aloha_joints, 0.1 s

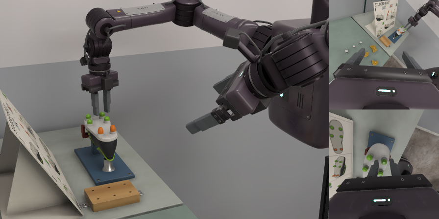R joints 124 58 -130 76 -84 19 167, 512 -466 157, 0 0 -100, -90 -43 0, 32. L joints 65 82 -29 119 -66 36 -72, 457 204 376, 36 -75 -55, -72 -60 36, 110. Torso joints 725. Base. Camera 808 945 656, -32 -89 -33, -94 34 -1
[1.131, 1.434, -0.501, 2.070, -1.144, 0.621, -1.260, 1.00, 2.161, 1.019, -2.272, 1.319, -1.465, 0.326, 2.909, 0.29, 0.725, 0.000, 0.000, 0.000]

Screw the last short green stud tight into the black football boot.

[1.129, 1.436, -0.501, 2.070, -1.142, 0.621, -1.260, 1.00, 2.249, 0.959, -2.381, 1.341, -1.464, 0.351, 2.714, 0.29, 0.725, 0.000, 0.000, 0.000]
